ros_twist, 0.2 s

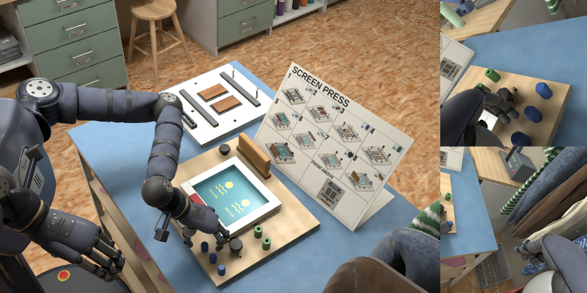R 362 -201 1199, 0 0 -100, 100 0 0, 96, tips 15 -12 123, 21 106 124, 4 106 125, -13 107 122, -28 104 102. L 526 37 901, 0 -1 -100, -99 -13 0, 58, tips 15 -11 124, 23 -83 125, 6 -84 125, -10 -40 66, -22 -39 60. Base. Camera 659 -585 1933, -10 68 -72, 99 15 0

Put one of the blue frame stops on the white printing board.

right_twist: {linear: {x: 0.000, y: 0.000, z: 0.000}, angular: {x: 0.00, y: 0.00, z: 0.00}}
right_gripper: {position: 0.096}
right_thumb: {thumb_x: 0.000, thumb_y: 0.000, thumb_z: 0.000}
right_index: {index_x: 0.000, index_y: 0.000, index_z: 0.000}
right_middle: {middle_x: 0.000, middle_y: 0.000, middle_z: 0.000}
right_ring: {ring_x: 0.000, ring_y: 0.000, ring_z: 0.000}
right_little: {little_x: 0.000, little_y: 0.000, little_z: 0.000}
left_twist: {linear: {x: -0.001, y: -0.001, z: -0.015}, angular: {x: 0.00, y: 0.00, z: 0.00}}
left_gripper: {position: 0.039}
left_thumb: {thumb_x: 0.000, thumb_y: -0.023, thumb_z: 0.000}
left_index: {index_x: 0.000, index_y: 0.035, index_z: 0.001}
left_middle: {middle_x: 0.000, middle_y: 0.035, middle_z: 0.000}
left_ring: {ring_x: 0.000, ring_y: 0.000, ring_z: 0.000}
left_little: {little_x: 0.000, little_y: 0.000, little_z: 0.000}
cmd_vel: {linear: {x: 0.000, y: 0.000}, angular: {z: 0.00}}
